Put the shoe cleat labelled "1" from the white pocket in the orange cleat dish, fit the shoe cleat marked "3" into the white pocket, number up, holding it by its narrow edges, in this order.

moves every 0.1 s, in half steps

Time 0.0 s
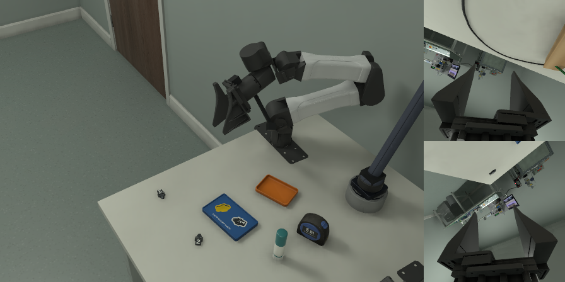C542 R502693469425546452528456415075 L574695335428562471554524419075

R500500500500500500460
R496498499509494504500
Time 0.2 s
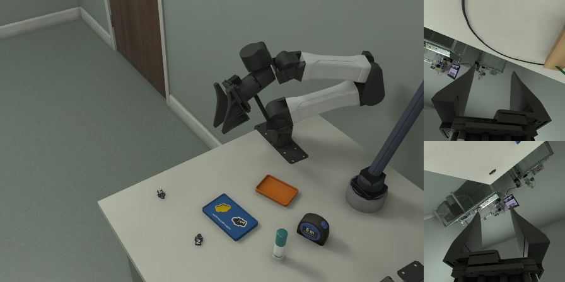C542 R502693469425546452528456415062 L574695335428562471554524419075

R489496497524486510500
R490502486540466509500
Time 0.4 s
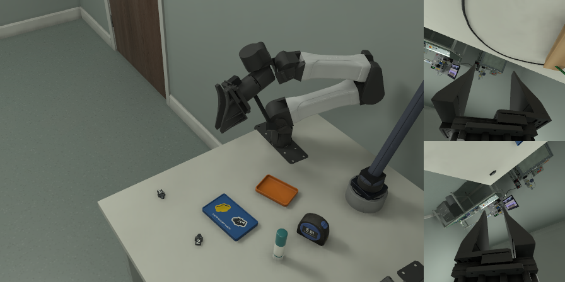C542 R502693469426546451529457414035 L574695335428562471554524419075

R496510470556444507500
R501506454567416508500
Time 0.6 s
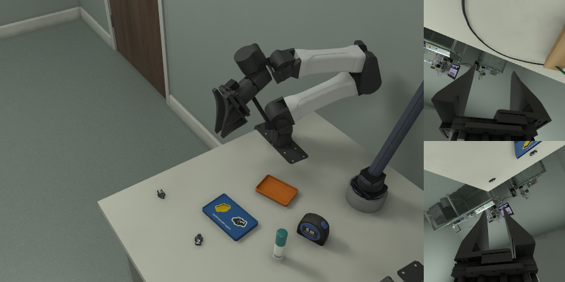C542 R503695466434554447541467415035 L574695335428562471554524419075

R507502438571392509500
R512504426572374511500
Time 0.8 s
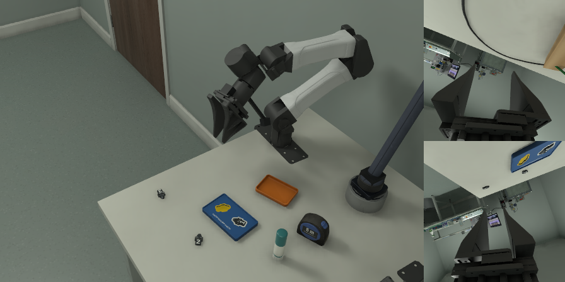C542 R503695463443560443555476420035 L574695335428562471554524419075

R513504421568362514500
R516506418563352515500
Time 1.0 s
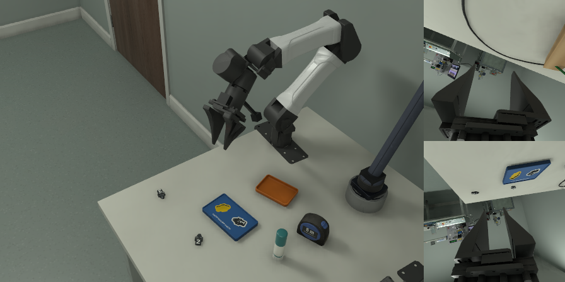C542 R503696455464571439581491442035 L574695335428562471554524419075

R521508419555346518500
R529512419546342516500
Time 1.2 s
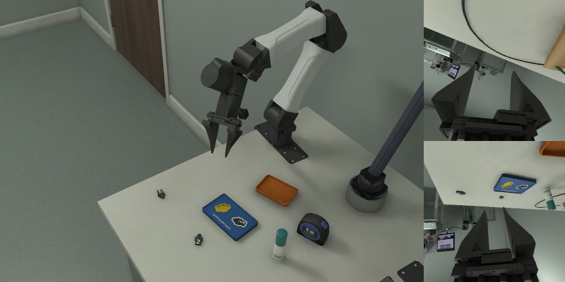C542 R504696449483579441596499471035 L574695335428562471554524419075

R535512419537340514500
R542514415528340511500
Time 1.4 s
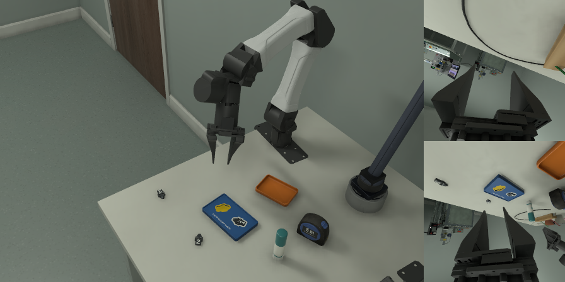C542 R505697443500584446600503505035 L574695335428562471554524419075

R544518413521342509500
R545524408512348505500
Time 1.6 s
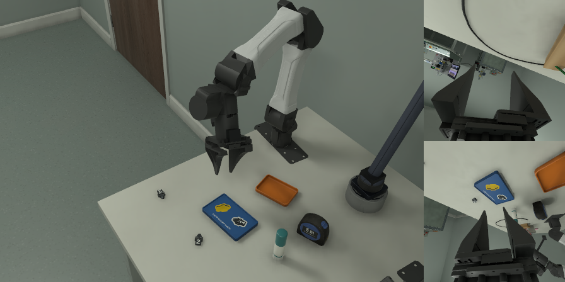C542 R507699436516587454592503538035 L574695335428562471554524419075

R543532403506360500500
R540544399500380500500
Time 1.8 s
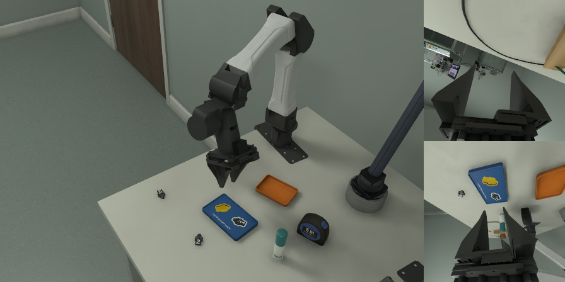C542 R509701429529589463576502565035 L574695335428562471554524419075

R536552398494402502500
R536562421493426498500
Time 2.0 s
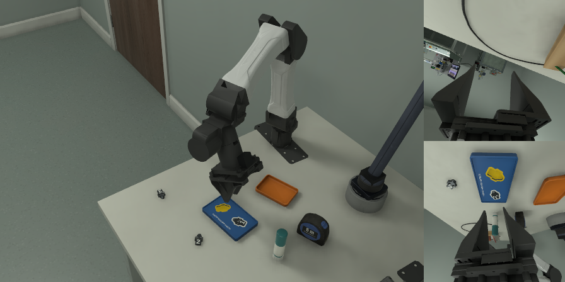C542 R512705422536589471560502580035 L574695335428562471554524419075

R539568454498450494500
R533564478502468493500
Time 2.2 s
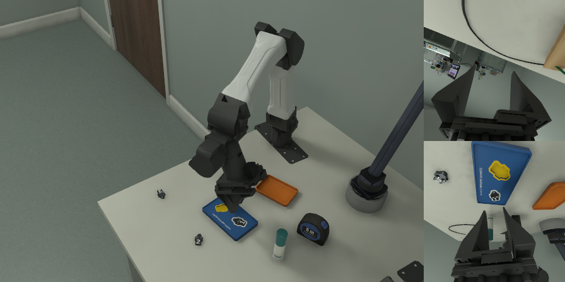C542 R514709420540588475552501585035 L574695335428562471554524419075

R524550491502480493500
R518538497
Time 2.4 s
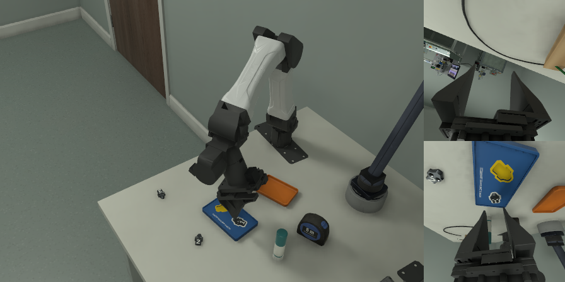C542 R515712419542588478547499588035 L574695335428562471554524419075

hold
hold
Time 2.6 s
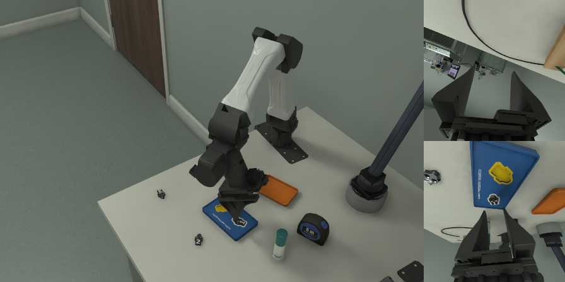C542 R516713419542588479546499589035 L574695335428562471554524419075

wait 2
R513524494502502493500
R515530494506506492500
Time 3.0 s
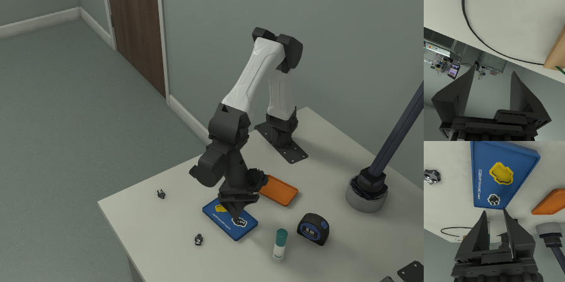C542 R516713419542588479546499589035 L574695335428562471554524419075

R517538493508508491500
R517544495510510491500
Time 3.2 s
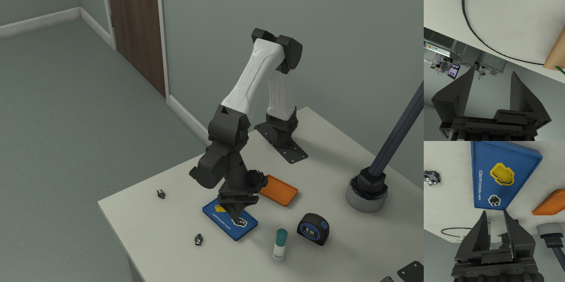C542 R516714419542588479546499589035 L574695335428562471554524419075

R513540488
R508534483
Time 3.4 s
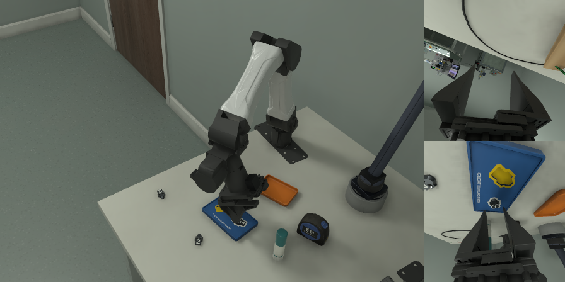C542 R516717418543588480548496588035 L574695335428562471554524419075

R505532480
R505530482502504493500
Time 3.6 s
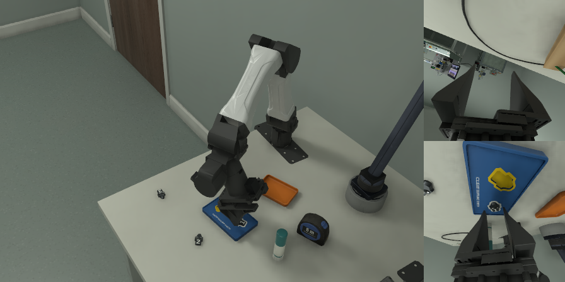C542 R516719418544588481549494587035 L574695335428562471554524419075

R512532490504502493500
R517538501506502492500
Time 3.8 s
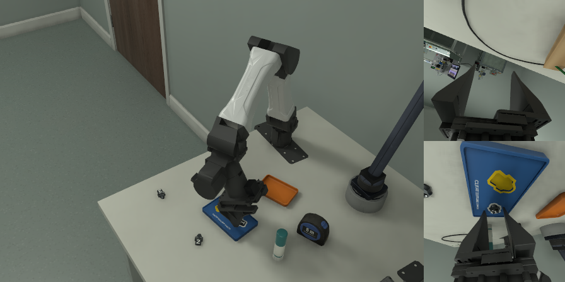C542 R516719418544588482550493586035 L574695335428562471554524419075

R520540503
R520540503506500492482
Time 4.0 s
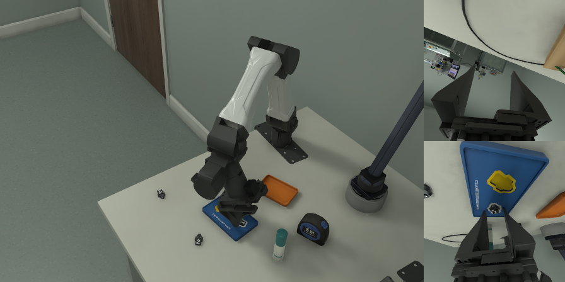C542 R517719418544588482550493586035 L574695335428562471554524419075

hold
R517540501506500492500
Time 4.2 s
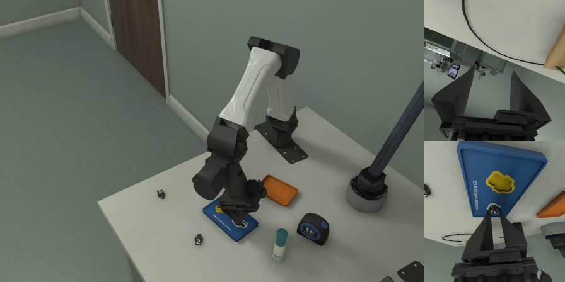C542 R517719418545587481550493586019 L574695335428562471554524419075

hold
hold
R516540506507500494497
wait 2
R520506511505502495500
R521476515501506498500
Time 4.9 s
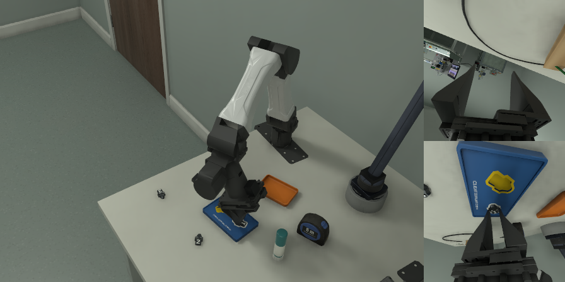C542 R517720418545587481551493586019 L574695335428562471554524419075

R513454509499516504500
R510436507496532509500
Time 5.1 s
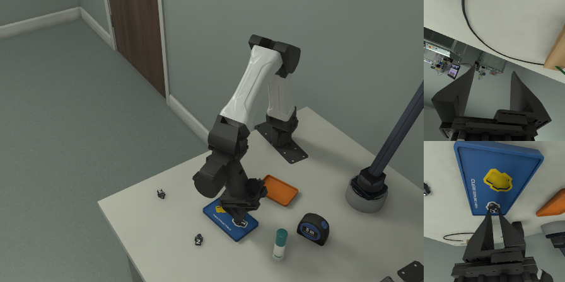C542 R517718418544587480553493585016 L574695335428562471554524419075

R526430524497548511500
R542436546501562510500
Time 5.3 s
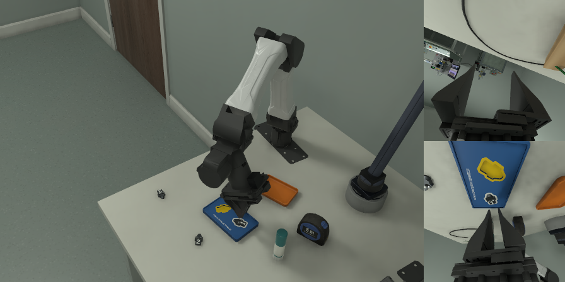C542 R518714419541588476558495582016 L574695335428562471554524419075

R543456548502554508500
hold
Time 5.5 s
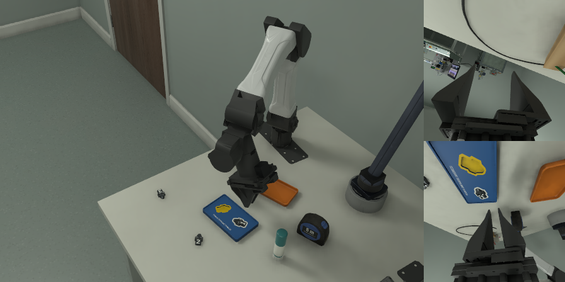C542 R523708424535589470569497572016 L574695335428562471554524419075

hold
hold
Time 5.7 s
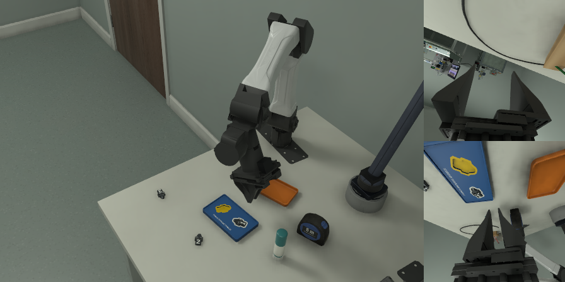C542 R524708425534589468573497568016 L574695335428562471554524419075

hold
hold
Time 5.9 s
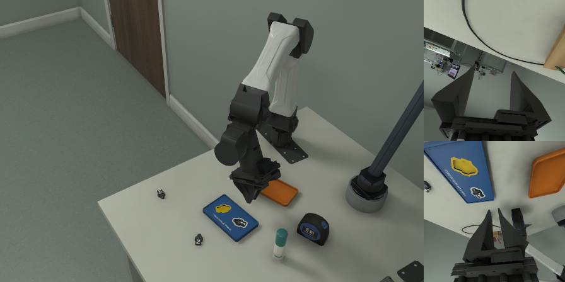C542 R523708424533589468574497567016 L574695335428562471554524419075

hold
R499498504501484496519 L500500500
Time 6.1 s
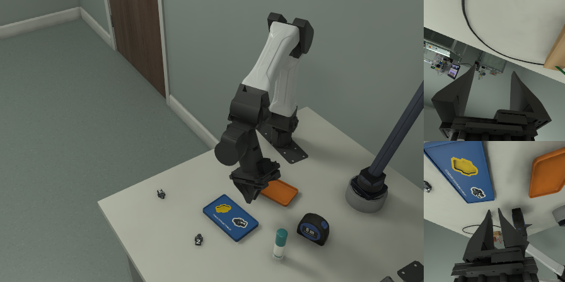C542 R523708424533589468574497567018 L574695335428562471554524419075

R497498503504468491500
R482508488503456489500
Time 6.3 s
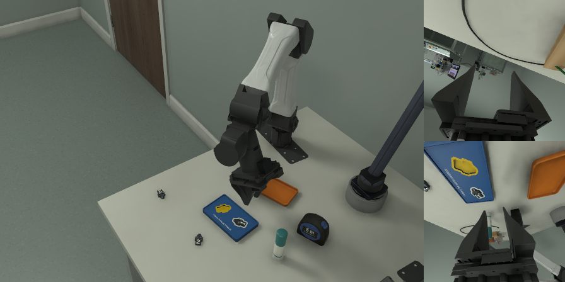C542 R523708425535589471571496570035 L574695335428562471554524419075

R468520468504452486500
R456534454501458487500
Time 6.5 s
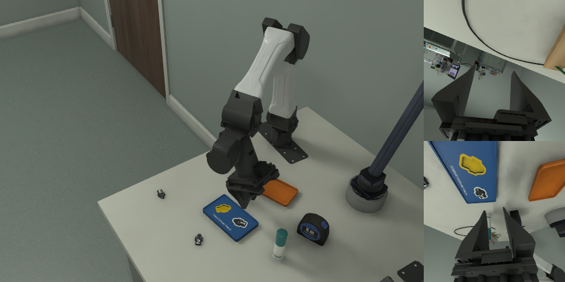C542 R520709422539589475564493577035 L574695335428562471554524419075

R458546456501464489500
R473550470501474489500
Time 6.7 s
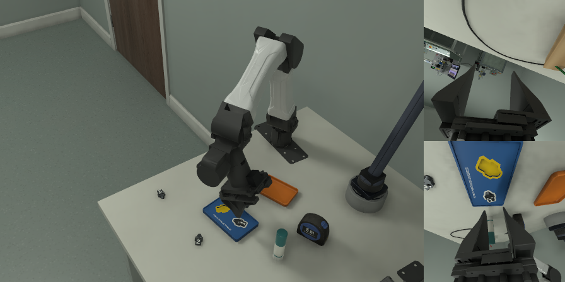C542 R517712419543588479558491581035 L574695335428562471554524419075

R488546487
R497532497
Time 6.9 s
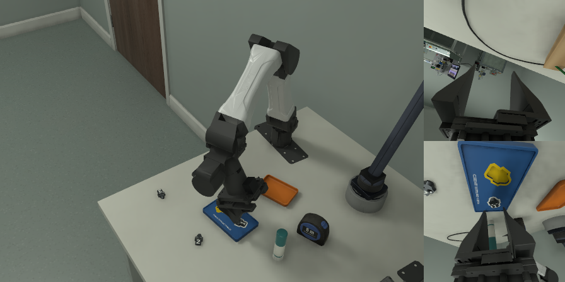C542 R516716418545588482554489583035 L574695335428562471554524419075

R499518498498494494500
hold
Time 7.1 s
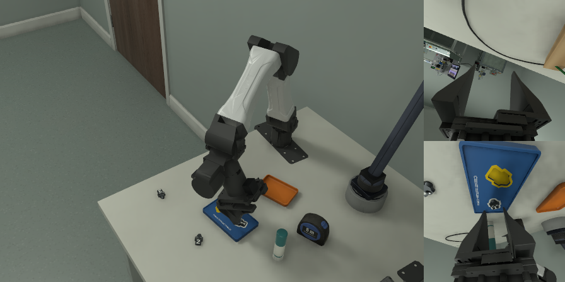C542 R516716418545588482553490584035 L574695335428562471554524419075

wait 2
R509514495497494497500
R518516489497490497500
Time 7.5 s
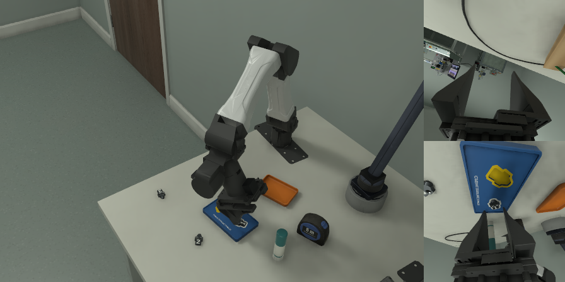C542 R516716418545587482553490584035 L574695335428562471554524419075

R520520490497488497500
R521524492497488497500
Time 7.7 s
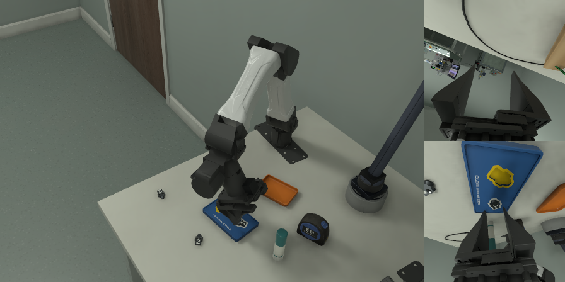C542 R516716417545587482552491585035 L574695335428562471554524419075

R519528495
R518530499501490496500
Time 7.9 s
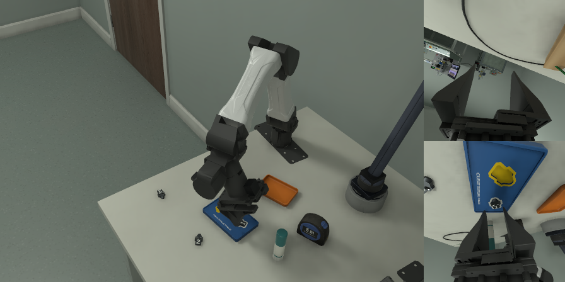C542 R517717417545588482550492586035 L574695335428562471554524419075

R516530498
R513532494
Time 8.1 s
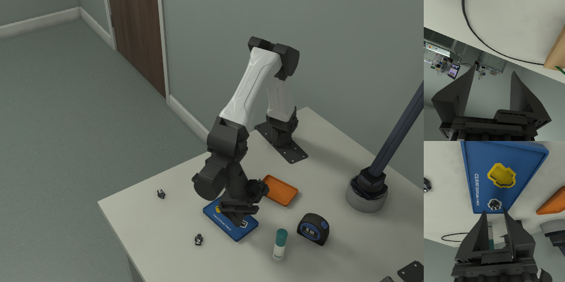C542 R517718417545587483549491587035 L574695335428562471554524419075

R513534496
R515536500502496493500
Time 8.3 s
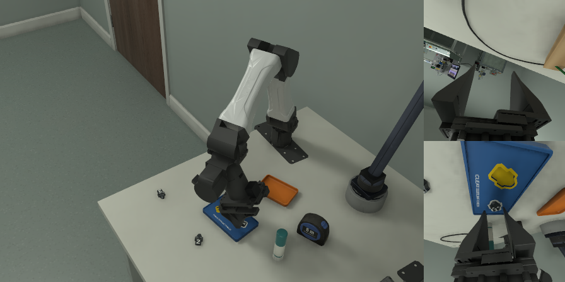C542 R517719417546587484549491587035 L574695335428562471554524419075

R514534504
hold
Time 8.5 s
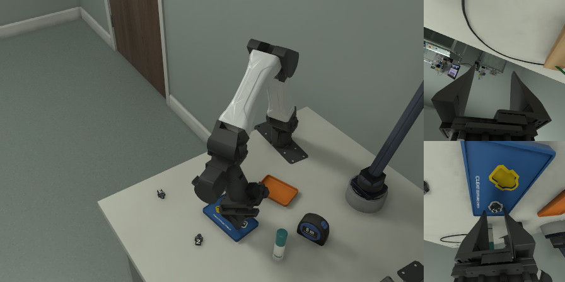C542 R517719417546587484549491587035 L574695335428562471554524419075

R514528504502496493482
hold
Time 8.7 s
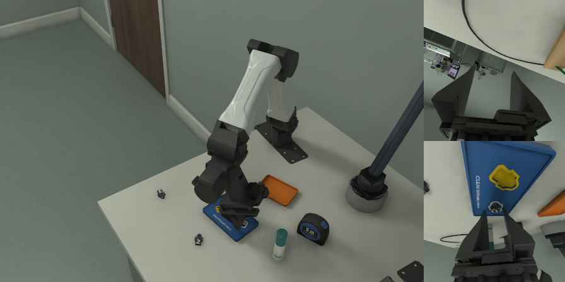C542 R518719416546587483549491587025 L574695335428562471554524419075

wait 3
R512528505503496495497
hold
hold
R517500516503500495500
R521472523503506497500
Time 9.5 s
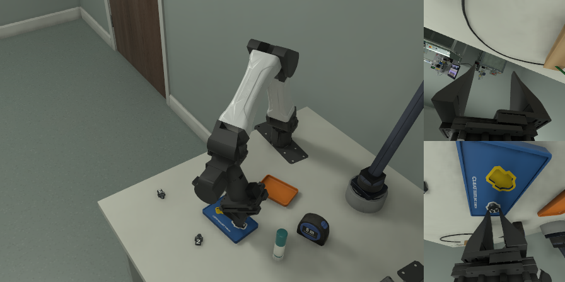C542 R518719416546587483548491587019 L574695335428562471554524419075

R515450515499518504500
R510432507496532509500
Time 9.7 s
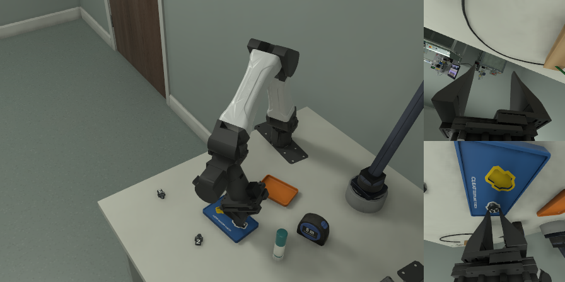C542 R518719417546587483549490586019 L574695335428562471554524419075

R523420521496552514500
R542424544498566513500
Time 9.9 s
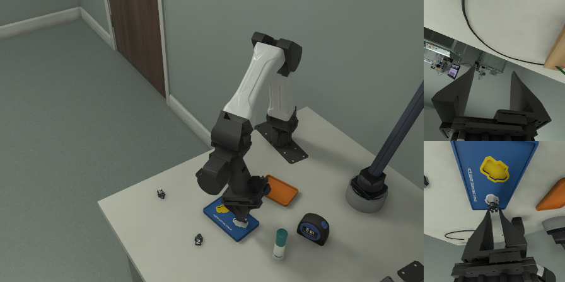C542 R519715418544587480554492584019 L574695335428562471554524419075

R564444578503576510500
R579466596505582505500
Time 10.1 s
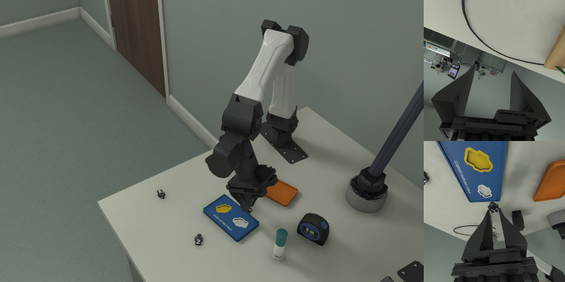C542 R523709422537588471567496574019 L574695335428562471554524419075

R581484595503578503500
R577502588501568502500
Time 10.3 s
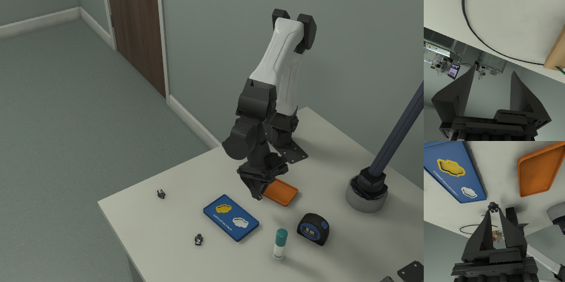C542 R529706430532589467578496563019 L574695335428562471554524419075

R568518572497554503500
R558530558495538504500
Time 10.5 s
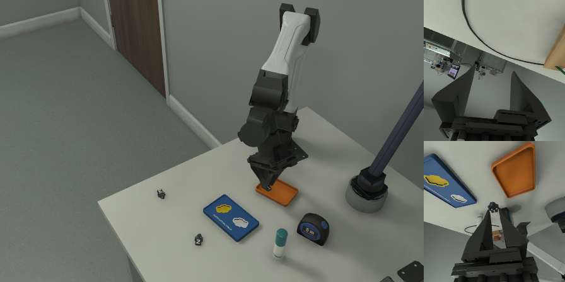C542 R535707437527589463585496553019 L574695335428562471554524419075

R546542545497526503500
R533550536501516502500
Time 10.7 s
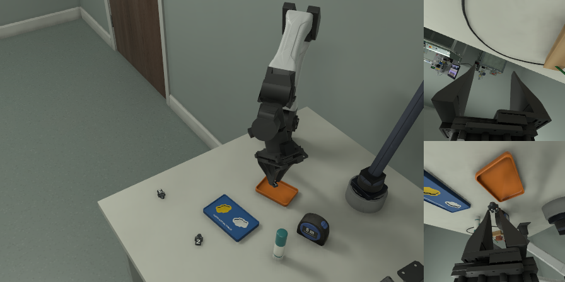C542 R540709441525589461588497548019 L574695335428562471554524419075

R522554527506512498500
R514554521512508497500
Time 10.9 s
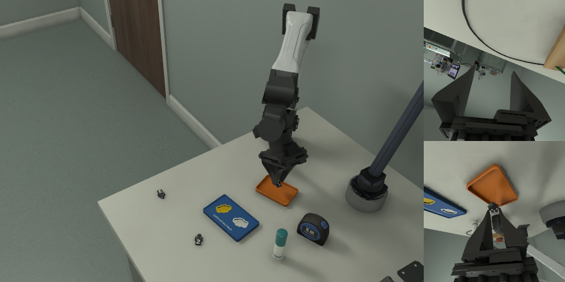C542 R542713444524589462589496546019 L574695335428562471554524419075

R508542512510506497500
R504528505508504500511
